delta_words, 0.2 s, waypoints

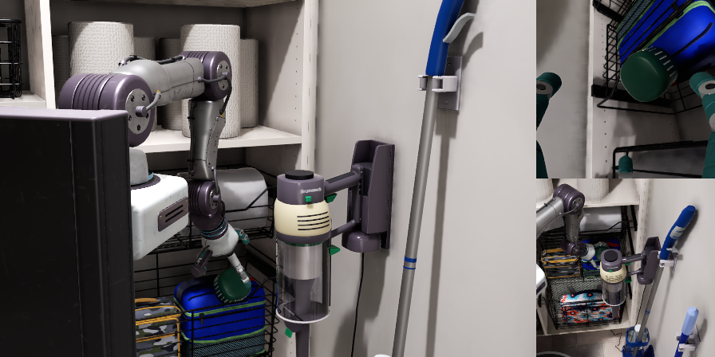R -75 453 1274, 23 78 58, -54 -39 75, 116, tips 0 -65 123, 56 32 124, -56 32 124. Camera 658, 0 20 98, 100 -1 0

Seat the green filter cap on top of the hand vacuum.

R left 14 down 27 away 26 tipaway 6 cw 4 tipleft 4t500500501i500500500m500500500
